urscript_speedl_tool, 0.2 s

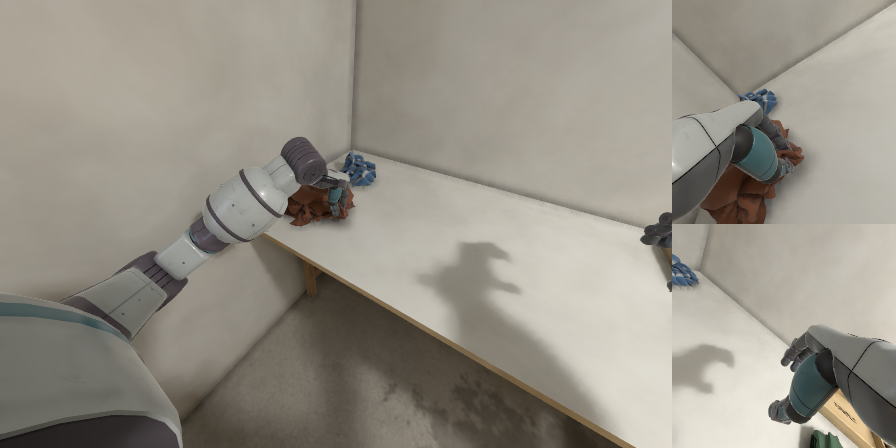R 565 296 259, 9 96 25, 33 -27 91, 68, tips 21 14 153, 30 103 155, 6 103 155. L 6 443 607, 4 100 7, -45 8 -89, 1, tips 21 -44 154, 31 -66 155, 6 -64 154. Base. Head 35 40. Camera 514, 0 64 77, 100 0 0

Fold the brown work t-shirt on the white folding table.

speedl(in_tool([0.000, 0.000, 0.000, 0.00, 0.00, 0.00]), a=5) # right
rq_move(108) # right
set_thumb([0.000, 0.000, 0.000]) # right
set_index([0.000, 0.000, 0.000]) # right
set_middle([0.000, 0.000, 0.000]) # right
speedl(in_tool([0.055, -0.063, -0.103, 0.14, -0.02, 0.00]), a=5) # left
rq_move(255) # left
set_thumb([0.000, 0.000, 0.000]) # left
set_index([0.000, 0.000, 0.000]) # left
set_middle([0.000, 0.000, 0.000]) # left
set_base([0.000, 0.000, 0.00])
set_head([0.00, 0.00])
